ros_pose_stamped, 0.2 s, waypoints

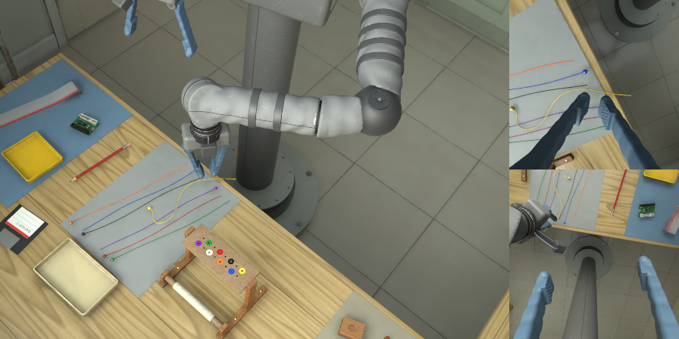R 400 -115 1137, 0 0 -100, 3 -100 0, 124. L 483 30 856, -1 1 -100, -57 82 1, 14. Camera 1122 346 1937, -53 -16 -83, -39 92 7
right_pose: {position: {x: 0.3997, y: -0.1152, z: 1.1368}, orientation: {x: -1.000, y: -0.013, z: 0.000, w: 0.000}}
right_gripper: {position: 0.1240}
left_pose: {position: {x: 0.4832, y: 0.0301, z: 0.8561}, orientation: {x: 0.300, y: -0.954, z: -0.004, w: 0.004}}
left_gripper: {position: 0.0144}

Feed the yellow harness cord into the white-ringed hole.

right_pose: {position: {x: 0.3996, y: -0.1150, z: 1.1368}, orientation: {x: -1.000, y: -0.013, z: 0.000, w: 0.001}}
left_pose: {position: {x: 0.4856, y: 0.0278, z: 0.8366}, orientation: {x: 0.302, y: -0.953, z: -0.001, w: 0.000}}
